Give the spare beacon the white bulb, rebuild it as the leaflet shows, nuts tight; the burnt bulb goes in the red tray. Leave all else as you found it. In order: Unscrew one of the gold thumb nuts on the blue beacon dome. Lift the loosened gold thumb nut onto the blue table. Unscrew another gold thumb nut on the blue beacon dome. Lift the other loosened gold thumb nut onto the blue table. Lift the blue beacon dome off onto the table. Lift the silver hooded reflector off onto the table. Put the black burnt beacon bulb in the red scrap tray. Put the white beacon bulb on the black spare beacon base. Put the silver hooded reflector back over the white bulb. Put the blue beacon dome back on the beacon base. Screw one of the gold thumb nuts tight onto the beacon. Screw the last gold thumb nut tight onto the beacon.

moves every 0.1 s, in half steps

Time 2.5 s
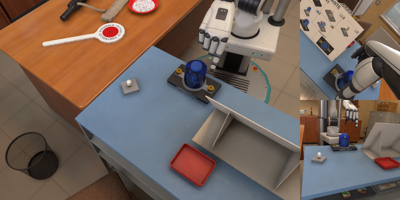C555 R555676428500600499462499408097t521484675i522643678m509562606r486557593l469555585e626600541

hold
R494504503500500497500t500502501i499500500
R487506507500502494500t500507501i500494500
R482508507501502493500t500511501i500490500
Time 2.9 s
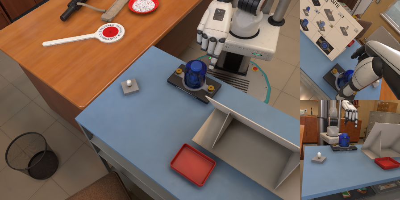C555 R554677428502600499461500408094t521486676i521641678m509562606r486557593l469555585e626600540

R480510509503502491500t500514501i500489500
R476512510501504490500i500490500
R475512512501504490500i500489500
R475514512500504489500t500503498i500490500
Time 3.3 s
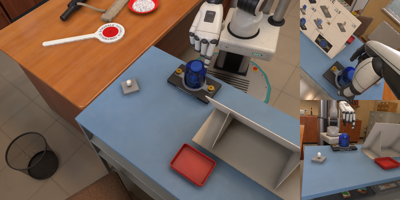C555 R549680431510600500459504409071t522501677i522624678m509562606r486557593l469555585e623599535

R475514512500504489500t500508500i500490500
R473514513500504489500t500511500i500489500
R472512512498504490500t500511500i500489500
R472512512496504490500t500510500i500489500
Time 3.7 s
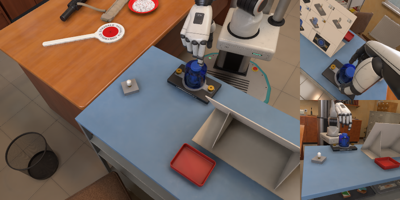C555 R543683433518598499457507410053t522513677i522611678m509562606r486557593l469555585e620598530

R473510513496502490500t500510500i500488500
R473510513498502490500t500510500i500494500
R470510513497504492500t500510500i500494500
R470508513494504492500t500510500i500496500
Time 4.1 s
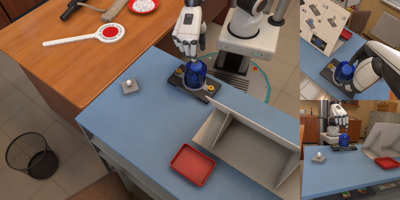C555 R537685436526597495456507411036t522525677i522602679m509562606r486557593l469555585e615597526

R472506515493504490500t500511500
R470506513494504492500t500510498i500487497m500500498r500500499l501500499
R470506513494504492500t499501500i499499500m500500499r500500501l501500500
R470504513491504492500t500502499i500498499
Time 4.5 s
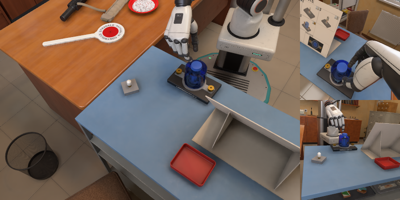C555 R531686438532594489454506411024t521533676i522595678m509562604r486557593l470555584e610597523

R469504515493504493500t499500501i499505501m500500501r500500501
R469504515491504494500t500501500m500500501
R472504515491504494500
R471502516491506494500
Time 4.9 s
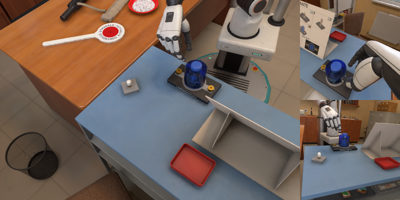C555 R525687441536591482451502413025t521534676i521598678m509562605r486557594l470555585e604598521

R472502515490506496500i500501500
R475502515491504497500
R478502512493504496500
R482500510494504497500
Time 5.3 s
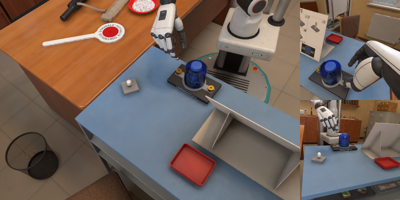C555 R519687443538589475448498414025t521534676i522598678m509562605r486557594l470555585e600598521

R486502509494502497500
R492500506
hold
hold
hold
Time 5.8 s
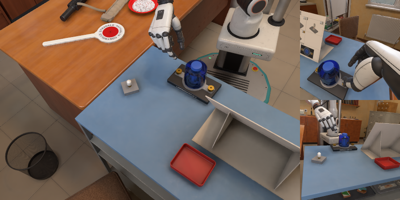C555 R517687444539588473448497415025t521534676i522598678m509562605r486557594l470555585e598599520

hold
hold
hold
R503498500
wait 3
R501504501
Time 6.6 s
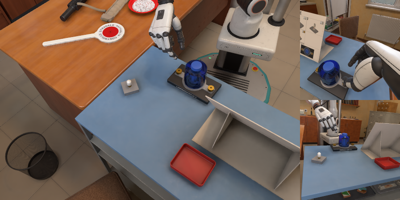C555 R518687444539588473448497415025t521534676i522598678m509562605r486557594l470555585e598599520

R501516501e500516500
R500530500e500534500
R500544500e499544499
R500550500e496542499
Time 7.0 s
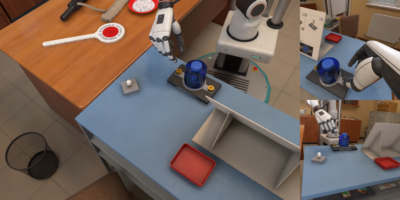C555 R518694444539588473448497415025t521534676i522598678m509562605r486557594l470555585e598605520

R501548501e497540500
R501540501e500540500
R501536501e503540500
R500536500e503540500
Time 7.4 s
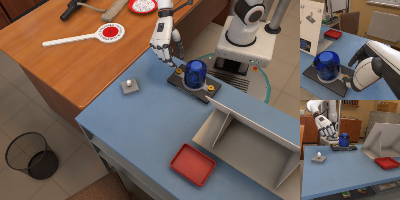C555 R518703444539588473448497415025t521534676i522598678m509562605r486557594l470555585e598614520

R500526500e504540501
R503512500e504524501
hold
R500498500
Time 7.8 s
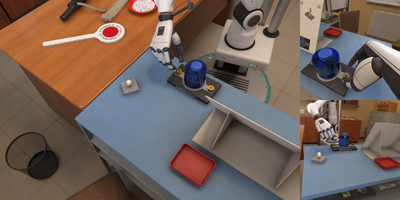C555 R518708444539588473448497415025t521534676i522598678m509562605r486557594l470555585e598619520

hold
hold
R513520496
R524540490501500501500
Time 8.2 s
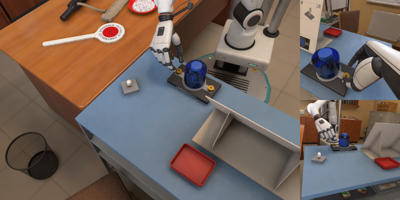C555 R518709444539588473448497415025t521534676i522598678m509562605r486557594l470555585e598619520

R520544491
R508534494
R498518476
R495506459
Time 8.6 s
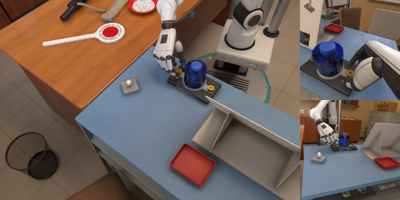C555 R521717440539588474448497415025t521534676i522598678m509562605r486557594l470555585e596619519

R491500480
R486498512t500502500
R478498523t499504500
R471498519
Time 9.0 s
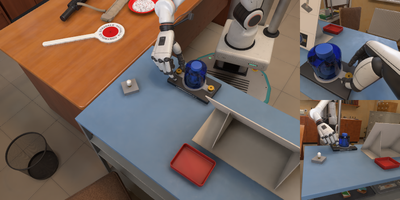C555 R519717439539588474448497415028t524531677i522598678m509562605r486557594l470555585e594620518

R465498510t496506499
R469498509t495508499
R502498538t496511498
R538498567
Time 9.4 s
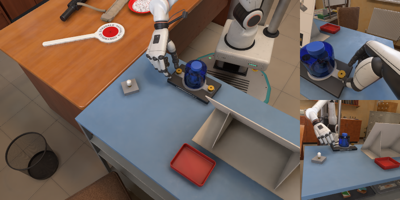C555 R513717442539588474448497415026t520533677i522599678m509562605r486557594l470555585e592620519

R543498545t501501500
R527498501t502497501
R525500483
R532500484i501496499
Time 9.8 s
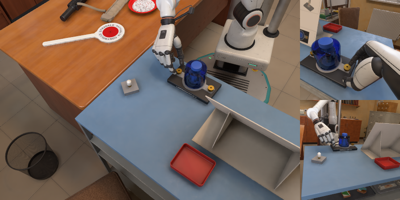C555 R519717449538589473447496415025t521536677i521603678m509562605r486557594l470555585e599619521

R537500491i501494499
R531502494t500499500i501491499
R498500462i501490499
R466500431
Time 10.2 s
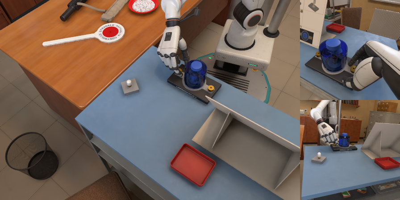C555 R524717443538589473448497415024t521534677i522598678m509562605r486557594l470555585e600619521

R464500457i500499500
R476500502i499502501
R476496522i499503500
R469498520
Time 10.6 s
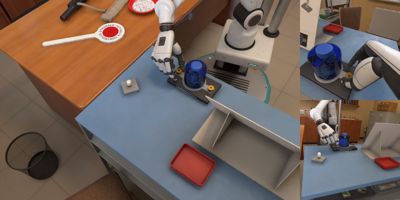C555 R518717439539588474448498414028t524531678i522598678m509562605r486557594l470555585e594620518

R463498512t496505499
R469498509t496508498
R502498538t497510498
R538498567t499508498
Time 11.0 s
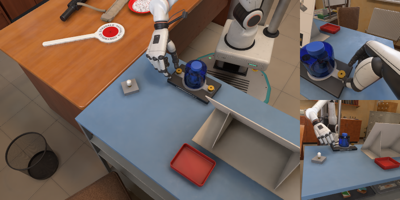C555 R513717444539588474448497414024t520535676i521599678m509562605r486557594l470555585e591620519

R543496545t501501500
R528498502t501498501
R525502483t501497501
R532500484i501496500
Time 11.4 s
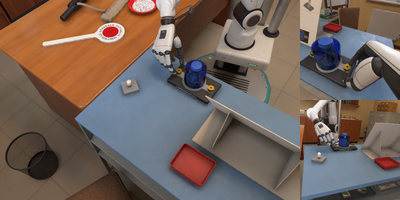C555 R520717448538589473447496415026t521535677i520603678m509562605r486557594l470555585e599619521

R538500492
R535502501i502491500
R521500504i501490499
Ri501490499
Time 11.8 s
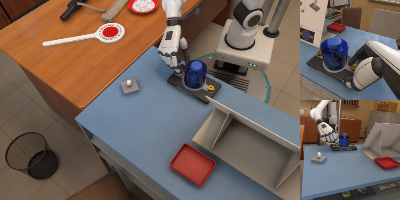C555 R526717447538589473448497415026t521535677i522601679m509562605r486557594l470555585e603618522

Ri500492498
Ri500492499
Ri500493499
R491498489
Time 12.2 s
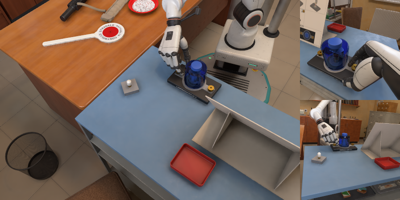C555 R527717447539588474448497414024t521535677i522597678m509562605r486557594l470555585e603618522

R470498451500500500500i499495499
R455498437i499499499
R466500469i499504500
R476498507i500505500
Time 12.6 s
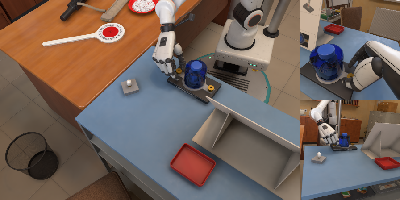C555 R520717438540588475449498414025t523531677i522594677m509562605r486557594l470555585e594620518

R473496522
R466498517t496504499
R465498508t496506499i499502501
R479498516t496508499
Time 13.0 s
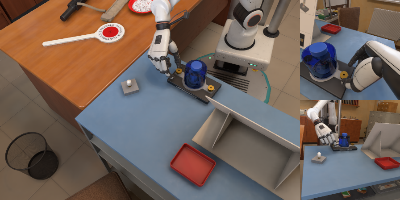C555 R514717441539588474448497414030t521529677i522598678m509562605r486557594l470555585e591621518

R515498551t498509498
R542498563t500504500
R537498531t502499500
R525500494t502497501
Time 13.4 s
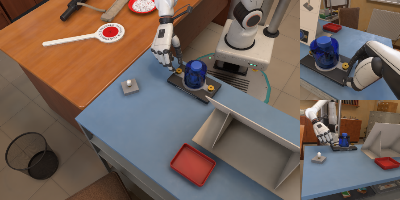C555 R518717450538588473448496415023t520537676i521600679m509562605r486557594l470555585e597619521

R528500480i501498499
R535500484i501496499
R537500494i501493499
R522502486i501490499
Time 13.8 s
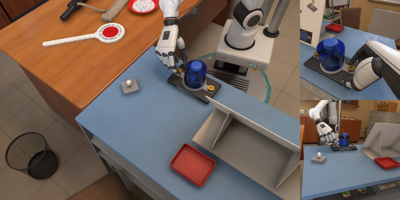C555 R523716447538588473448497415028t521534677i521605679m509562605r486557594l470555585e601618521

R488500449i501489499
R464500434i501492499
R467500471i500501500
R476498510
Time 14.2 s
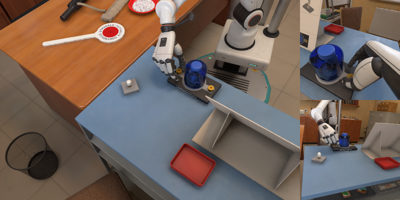C555 R520717438539588475449498414025t523532677i522595678m509562605r486557594l470555585e595620518

R473498522i499503500
R466498517t496503499i499502500
R465498508t495506498
R479498516t496508498
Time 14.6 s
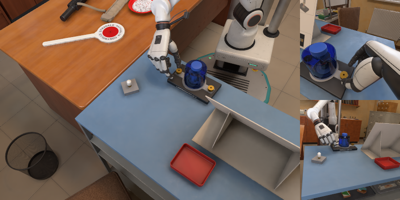C555 R514717441539588474448497414030t521529677i521598678m509562605r486557594l470555585e591621518

R516498552t499509498
R542498563t501503500
R536498529t501499501
R525500494t501498501
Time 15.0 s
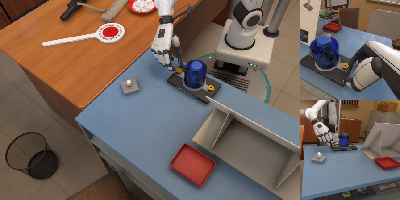C555 R518716450538589473448496415024t520536676i521600678m509562605r486557594l470555585e597619521

R527500481
R534500483t501499500i501496500
R538502492i502493500
R524502487i502491499
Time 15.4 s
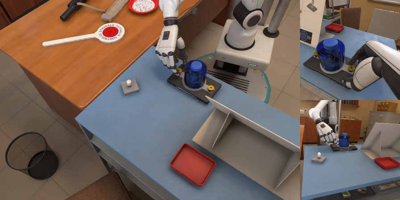C555 R524717447538588473448497415028t521535676i521605679m509562605r486557594l470555585e601618521

R487500451i501489499
R464500434i500492499
R467500471i499500500
R477498509i499503500
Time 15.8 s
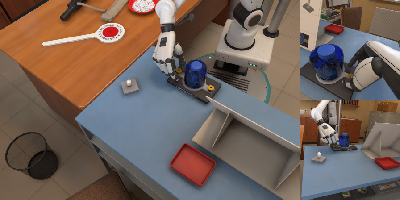C555 R520717438539588475449498414025t523532677i522595678m509562605r486557594l470555585e595620518

R473496522t498502500
R466498517t497503499
R465498508t496506499
R479500516t496508499i500501500
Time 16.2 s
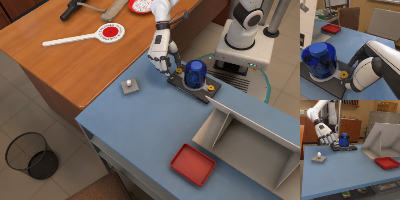C555 R514717441539588474448497414030t522528677i521598678m509562605r486557594l470555585e591621518

R515498551t498509499
R542496563
R537498531t501500500
R525500494t501498500
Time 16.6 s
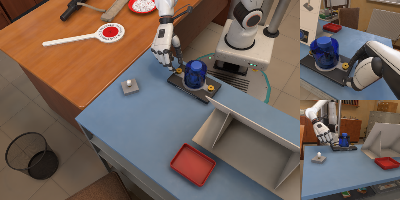C555 R518716450538588473448496415023t520537676i521600678m509562605r486557594l470555585e597619521

R527502481i500498500
R535502484i501496500
R538500495i501493499
R534500502i501491499
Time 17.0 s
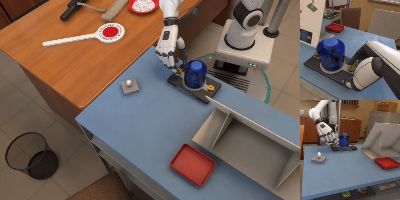C555 R523717447538588473448497415028t521535676i521605679m509562605r486557594l470555585e602618521

Ri501489498
Ri501489498
R500500503i500491498
Ri500492499
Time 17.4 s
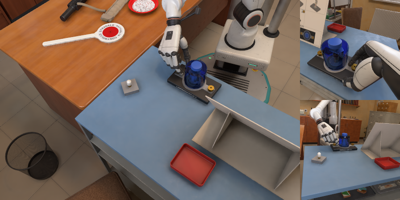C555 R527717447539588474448497414025t521535676i522600678m509562605r486557594l470555585e603618522

Ri500492499
R481498473
R459498436500500500500
R457500444i499499500
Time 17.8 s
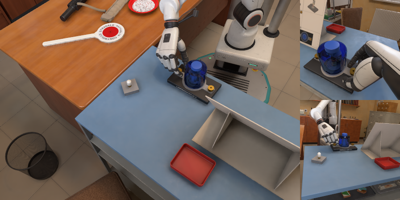C555 R524716443539588474449497414021t521535676i522593677m509562605r486557594l470555585e598619520

R470500488i499504501
R476498516i499506501
R472498520
R466498512t497505499
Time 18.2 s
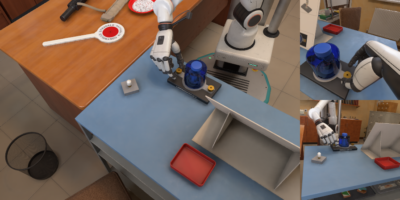C555 R517717441539588474449497414029t524530677i521597678m509562605r486557594l470555585e593620518

R465498505t496507499
R490498527t497508499
R531498563t499508499
R545498555t501501500
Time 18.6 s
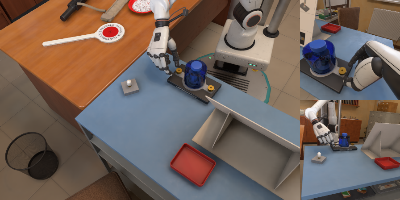C555 R514717445539588474449497414023t520536676i521598678m509562605r486557594l470555585e594620520

R531498511t501498500
R524500484
R531502480
R537502488i501495499
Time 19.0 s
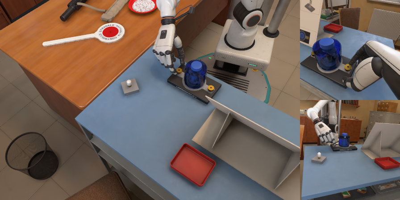C555 R520716448538588473448496415027t521535676i520604679m509562605r486557594l470555585e599619521

R535500495i502492499
R510500473i502490499
R474500435i501489499
R462500444i500496500
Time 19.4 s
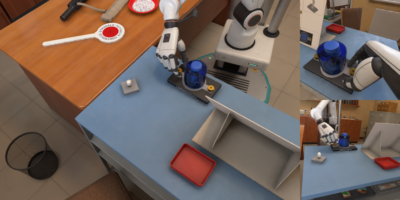C555 R522716440539588474449497414023t521535676i522596678m509562605r486557594l470555585e598619519

R472500489i499501500
R476498519t500501500i499503500
R471498522
R466498512t496504500
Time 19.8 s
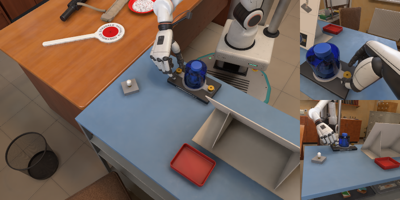C555 R516717441539588474448497414029t524529677i522598678m509562605r486557594l470555585e593620518

R466498503t496507499
R492498528
R532498565t499508499
R545498555t501502500
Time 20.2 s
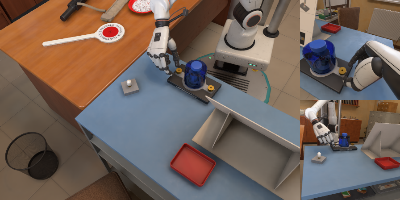C555 R515717448539588474448497414023t520536676i522598678m509562605r486557594l470555585e594620520

R533498512t501499500
R521500484t501498500
R529502481
R537500488t500499500i501495500
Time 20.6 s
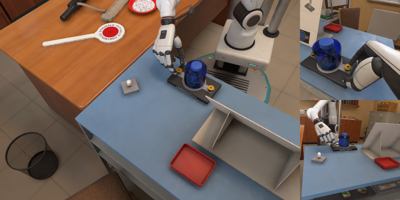C555 R520716448538588473448496415026t521535676i520603678m509562605r486557594l470555585e599619521

R538500498
R512500481i501490499
R478500451i501489498
R461502454
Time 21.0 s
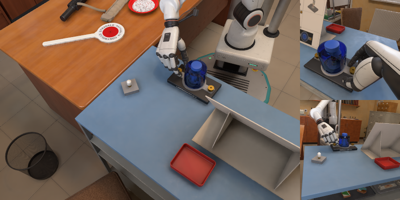C555 R524716444538588474448497414024t521535676i522598678m509562605r486557594l470555585e598619520

R464500485i500501500
R469498506
R468498510i499503501
R468498505
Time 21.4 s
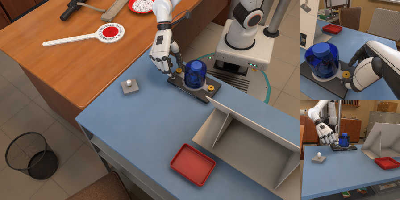C555 R516717441539588474449497414029t523529677i522597678m509562605r486557594l470555585e592620518

R472498500t498507499
R497498520t499508499
R530498549t500508499
R543498545t500502500
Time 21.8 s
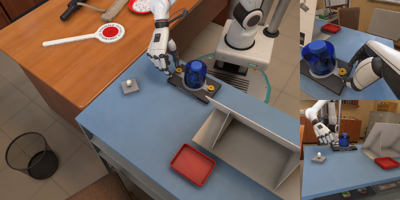C555 R515717446539588474449497414023t521536676i521599678m509562605r486557594l470555585e593620519

R537498516t500499501
R531500497t500498501
R534500491t501498500
R535500495i501495499
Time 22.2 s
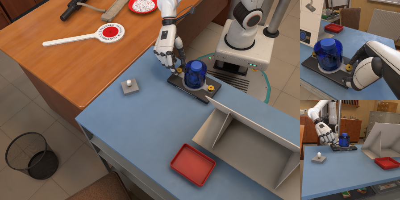C555 R522716447538588473448496415027t521535677i521604679m509562605r486557594l470555585e600619521

R528500502i501492499
R517500505i501491498
Ri501491498
Ri500493498
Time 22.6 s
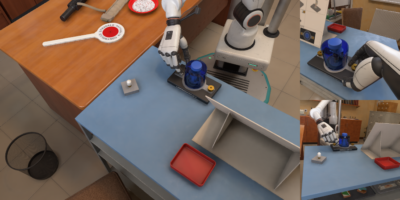C555 R526716447539588473449497414025t522534677i522599678m509562605r486557594l470555585e603618522

hold
R500500503i499497500
hold
Ri499499500
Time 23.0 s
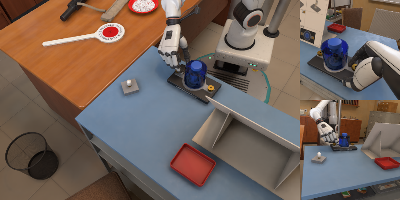C555 R526716447539588473449497414024t522534677i522596677m509562605r486557594l470555585e603618522

Ri499499500
R500502500
R501502496i499500500
R500500492
